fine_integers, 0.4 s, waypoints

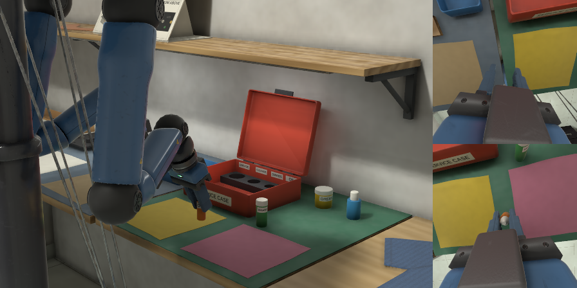R 323 -80 863, 42 6 -91, 14 -99 0, 21. L 328 221 900, 24 -5 -97, -20 -98 0, 40. Base. Camera -530 -1349 1425, 56 79 -26, 82 -58 0
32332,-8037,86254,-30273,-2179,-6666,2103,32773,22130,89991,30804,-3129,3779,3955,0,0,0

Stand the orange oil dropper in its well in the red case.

46391,-4876,89835,-30294,-2179,-6687,1615,32838,22172,89950,30798,-3127,3766,3955,18,11,1
